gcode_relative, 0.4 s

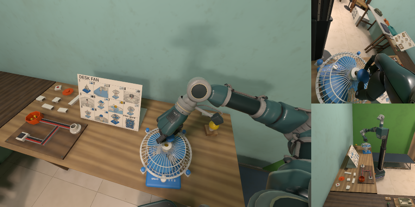R 339 -111 263, 1 1 -100, -38 92 0, 21, tips 17 22 107, 17 71 108, 6 45 62, -10 43 56, -22 41 51. Base. Camera 130 -19 722, 65 -12 -75, -19 -98 0

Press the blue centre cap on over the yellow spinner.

G91 G1 X-8.8 Y7.4 Z-5.7 A0.1 B0.0 C2.7 S6.3
